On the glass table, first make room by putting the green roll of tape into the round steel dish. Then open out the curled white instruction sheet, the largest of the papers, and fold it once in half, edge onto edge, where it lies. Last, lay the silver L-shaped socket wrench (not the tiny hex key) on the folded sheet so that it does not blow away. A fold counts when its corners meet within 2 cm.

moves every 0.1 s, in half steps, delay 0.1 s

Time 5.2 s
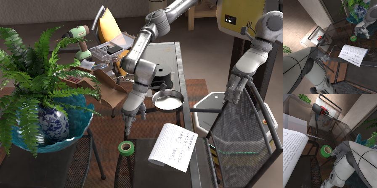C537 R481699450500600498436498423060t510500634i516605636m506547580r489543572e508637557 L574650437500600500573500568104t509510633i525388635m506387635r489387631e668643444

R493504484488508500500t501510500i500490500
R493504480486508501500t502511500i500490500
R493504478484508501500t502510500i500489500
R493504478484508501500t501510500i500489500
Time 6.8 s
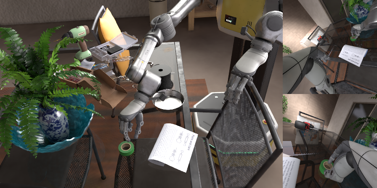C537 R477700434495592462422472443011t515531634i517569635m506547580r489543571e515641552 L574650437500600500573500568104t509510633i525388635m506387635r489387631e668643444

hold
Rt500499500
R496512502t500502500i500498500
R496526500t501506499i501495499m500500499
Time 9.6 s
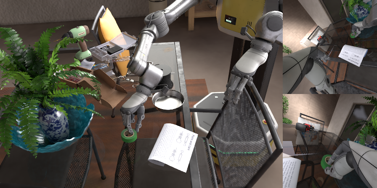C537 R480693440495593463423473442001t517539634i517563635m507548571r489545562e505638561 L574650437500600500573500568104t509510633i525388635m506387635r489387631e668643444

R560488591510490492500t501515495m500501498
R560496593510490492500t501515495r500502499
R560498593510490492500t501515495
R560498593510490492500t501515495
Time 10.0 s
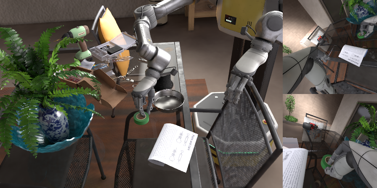C537 R493688459500595468426478437001t517539634i517563635m507549568r489546560e493636578 L574650437500600500573500568104t509510633i525388635m506387635r489387631e668643444

R562496591510488492500t501515495
R560496591510488494500t501515495
R560498593512490494500t501515495
R560498591512490492500t501515495
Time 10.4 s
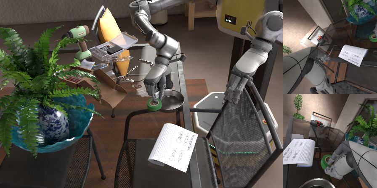C537 R506687478505596473430484430001t517539634i517563635m507549568r489547560e486634591 L574650437500600500573500568104t509510633i525388635m506387635r489387631e668643444

R559500586510490492500t501515495
R543512568508492494500t501515495e495504524
R522528539
R507532514
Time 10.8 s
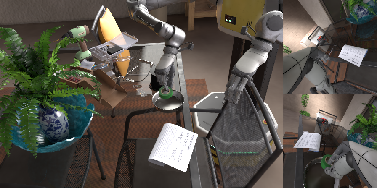C537 R518687496510597480434491425001t517539634i517563635m507549568r489547560e483632601 L574650437500600500573500568104t509510633i525388635m506387635r489387631e668643444

R502518502
hold
R498502500
hold
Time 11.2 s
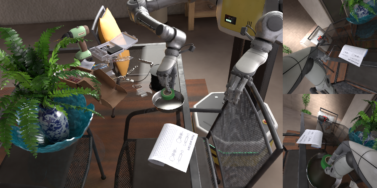C537 R520690498511598481435492425001t517539634i517563635m507549568r489547560e484634602 L574650437500600500573500568104t509510633i525388635m506387635r489387631e668643444

R496514500
R496530498498500500500
R496544496496500502500
R496552496
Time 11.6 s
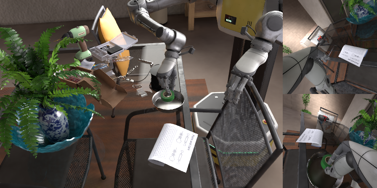C537 R520694497511597480435492425001t517539634i517563635m507549568r489547560e484636602 L574650437500600500573500568104t509510633i525388635m506387635r489387631e668643444

R496548498498500502500
R498538498
R498526500
hold
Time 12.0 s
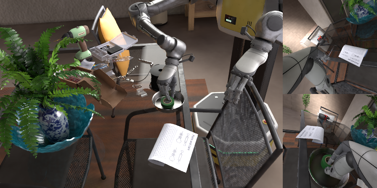C537 R520703497509597479435490425001t517538634i517562635m507549568r489547560e485642602 L574650437500600500573500568104t509510633i525388635m506387635r489387631e668643444

hold
hold
Rt501508498i501494498
Rt500499500i500499500
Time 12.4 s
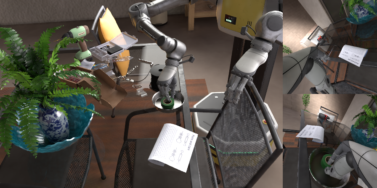C537 R519703497509597479435490425001t517538634i517562635m507549568r489547560e485643602 L574650437500600500573500568104t509510633i525388635m506387635r489387631e668643444

Ri500501500
hold
Rt500500499i500501500
Ri500501500
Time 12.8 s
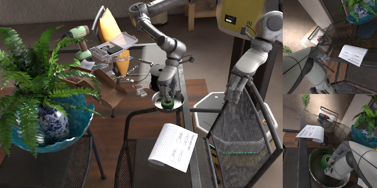C537 R519703497509597479435490425004t516536635i517564635m507549568r489547560e485643602 L574650437500600500573500568104t509510633i525388635m506387635r489387631e668643444

Rt499495500i499505500m500500501
Rt499493500i499508500m500501504r500498505
Ri499506500m500498507
Rt500497500m500496506r500499506
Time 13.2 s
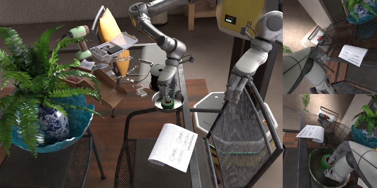C537 R519703497509597479435490425013t515531634i516570635m507549571r489545563e485643602 L574650437500600500573500568104t509510633i525388635m506387635r489387631e668643444

Rm500499506r500499506
Rm500500505r500499505
R496496498r500499504
R496480498
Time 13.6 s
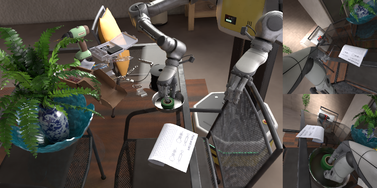C537 R519703497509597479435490425014t515529634i516572635m507547578r489544570e485643602 L574650437500600500573500568104t509510633i525388635m506387635r489387631e668643444

R494464496502498500500
R492454492508494502500
R490452488516490505500m500500501
R490458488520488505500
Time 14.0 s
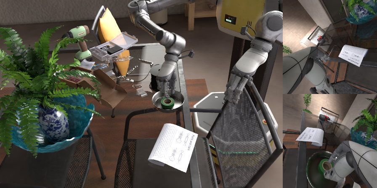C537 R519695496508598483437492423014t515529634i516572635m507547579r489544571e484637600 L574650437500600500573500568104t509510633i525388635m506387635r489387631e668643444

R492470490518490505500
R494480494514492503500
R494490496508496502500
R496498498504498500500
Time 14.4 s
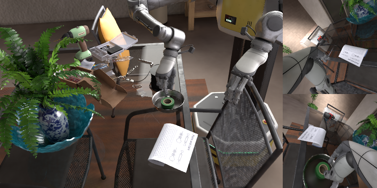C537 R517688494506600495442499418014t515529634i516572635m507547580r489544571e485629595 L574650437500600500573500568104t509510633i525388635m506387635r489387631e668643444

R498502500
R496502500500500500500
hold
Rt500503500i500504501m499500501
Rt503516499i499525500m499501515r500499507
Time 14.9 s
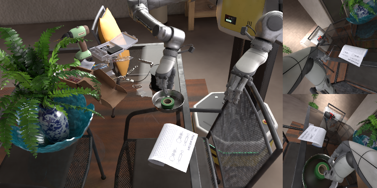C537 R517688494506600496443500418014t515529634i516572635m507547580r489544571e485628594 L574650437500600500573500568104t509510633i525388635m506387635r489387631e668643444

Rt508543491i503555491m497532549r499507534
Rt513564474i506566477m496588547r495550557
Rt512557469i511551474m496609514r493606529
Rt507532478i510526481m501580484r494597501
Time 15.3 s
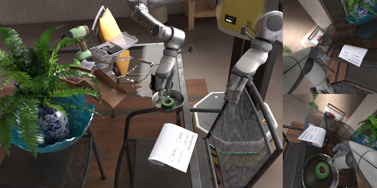C537 R517688494506600496443500418023t525581621i520635622m503606637r489571624e485628594 L574650437500600500573500568104t509510633i525388635m506387635r489387631e668643444

Rt502510491i506510491r495554481
Rt501505494i503506493m502511490r499514489
Rm501506493r499508492
Rr499507493 Lt500497501i500497499m500499500
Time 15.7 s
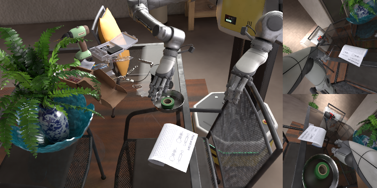C537 R517688494506600496443500418039t530603603i529653606m504662614r482651611e485628594 L574650437500600500573500568104t509510633i525388635m506387635r489387631e668643444

Lt503477505i501486494m500491499r500497499
Rm500501499 Lt510438501i503471483m499476495r498485495
Lt517409482i503465475m499460485r495472488
Lt517416468i503470474m498464482r493466479
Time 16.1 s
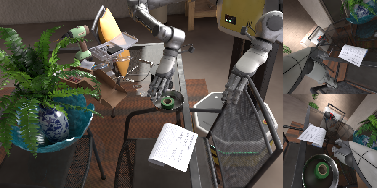C537 R517688494506600496443500418040t530604601i529655604m505665610r481657605e485628594 L574650437500600500573500568084t515469638i527367625m506369633r488377628e668643444

Lt512444466i502482482m499475482r495479485
Li501494493m499488489r497489491
Lm500494493r499493493
hold
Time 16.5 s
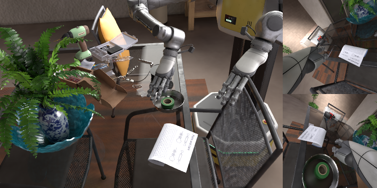C537 R517688494506600496443500418040t530604601i529655604m505666610r481657605e485628594 L574650437500600500573500568039t530397603i529347607m505336612r481348610e668643444

Li500499499m500499499e524482499
L496502502i500499499e540446496
Li500499498e550420496
Li500497496e554408498
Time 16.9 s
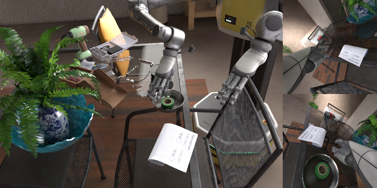C537 R517688494506600496443500418040t530604601i529655604m505666610r481657605e485628594 L574650437500600500573500568038t530395601i529347608m505334610r481344605e671638443

Li500497496e548408502
Le544416508
Le540420510
Le534428511
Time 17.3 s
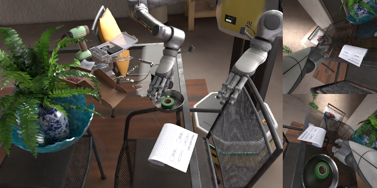C537 R517688494506600496443500418040t530604601i529655604m505666610r481657605e485628594 L574650437500600500573500568038t530395601i528347608m505334610r481344605e677619442

Le529432513
Le523444513
L498502500
hold
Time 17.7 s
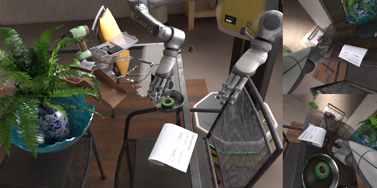C537 R517688494506600496443500418040t530604601i529655604m505666610r481657605e485628594 L574650437500600500573500568038t530395601i528347608m505334610r481344605e680606444

hold
L496502500
hold
R500504500 L498510502500504498500
R506506498502498498500 L502524506502508496500
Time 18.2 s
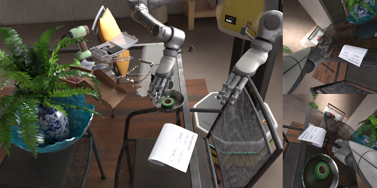C537 R517688494506600496443500418040t530604601i529655604m505666610r481657605e485628594 L574650437500600500573500568038t530395601i528347608m505334610r481344605e680605444

R512510494504498498500 L506542512502516494500
R518512493506498498500 L509560516502524490500
R524514491508496498500 L511572516504528488500
R528514489510494496500 L509576516506530488500
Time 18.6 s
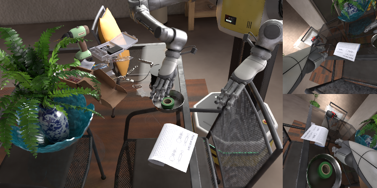C537 R521690493507600499444503417040t530604601i529655604m505666610r481657605e486628591 L577660440506600501582495557038t530395601i528347608m505334610r481344605e682607444

R533516487512496496500 L507576516504532488500e510512502
R535518485512496496500 L507576516504532488500
R537520485512494496500 L505576514504530488500
R537518485512494496500 L504576512505530486500
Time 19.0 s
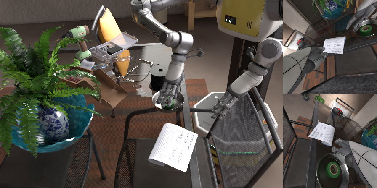C537 R528693491509599508447512416040t530604601i529655604m505666610r481657605e489629583 L579676443515599502592485536038t530395601i528347608m505334610r481344605e681611444

R535518485510494496500 L501578514505532486500
R533516487510494496500 L497576514506532488500
R526514489508496496500 L498574512504530488500
R520512491508498496500 L496570510504528488500
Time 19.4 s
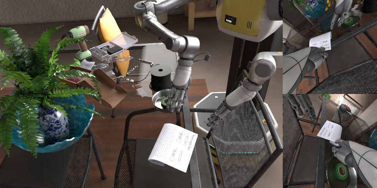C537 R536696488511598517451520415040t530604601i529655604m505666610r481657605e493631575 L580692446525597501596475513038t530395601i528347608m505334610r481344605e677618442

R516510493506498498500 L496558510504522490500
R512508494 L494542508502516494500
R506506496502498500500 L496524504500508498500
L498510502
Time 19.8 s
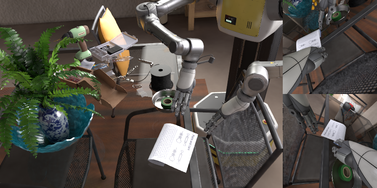C537 R540698487511597521453524415040t530604601i529655604m505666610r481657605e496632571 L580702448531595499595469498038t530395601i528347608m505334610r481344605e672623441

R498502500500500498500 L498504500500500500500
hold
hold
hold
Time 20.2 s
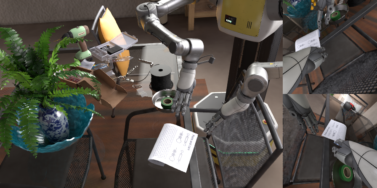C537 R540698486512597521453524415040t530604601i529655604m505666610r481657605e496632571 L580703448531595499595469498038t530395601i528347608m505334610r481344605e671624441

hold
L496502500
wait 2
L496506500
L492522502
L484540501500502498500
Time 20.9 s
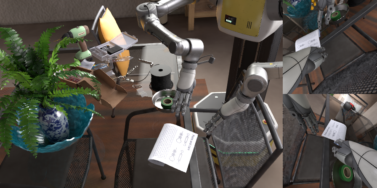C537 R540698486512597521453524415040t530604601i529655604m505666610r481657605e496632571 L580703447531595499595469498038t530395601i528347608m505334610r481344605e671624441

L476548501
L470544499
L470532501
L474520501e484506499
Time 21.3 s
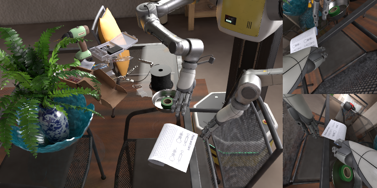C537 R540698486512597521453524415040t530604601i529655604m505666610r481657605e496632571 L576712447532595499595468497038t530395601i528347608m505334610r481344605e666630441

L482508501e494500500
L492500502
L498484500
L498466500
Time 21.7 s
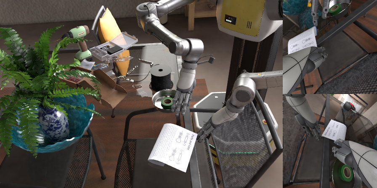C537 R540697486512597521453524415040t530604601i529655604m505666610r481657605e496632571 L572714448532595499595468497038t530395601i528347608m505334610r481344605e662632441

L496452500
L496450502502500502500
L496456500508498508500
L494466500513498517500
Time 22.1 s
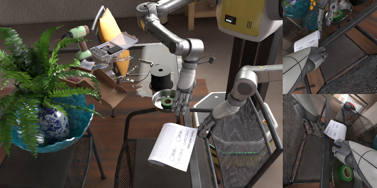C537 R540698486512597521453524415040t530604601i529655604m505666610r481657605e496632571 L572705448531595499595469497038t530395601i528347608m505335610r481344605e664627441

L490480502519496521500
L486488503523496525500
L482494505523496525500
L480494507523496523500
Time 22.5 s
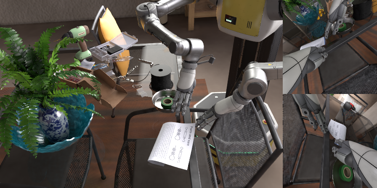C537 R540697486512597521453524415040t530604601i529655604m505666610r481657605e496632571 L570699449516598512599484496038t530395601i528347608m505335610r481344605e670625441

L482496507517498519500
L486498503512498512500
L492502502506498506500
L494502502
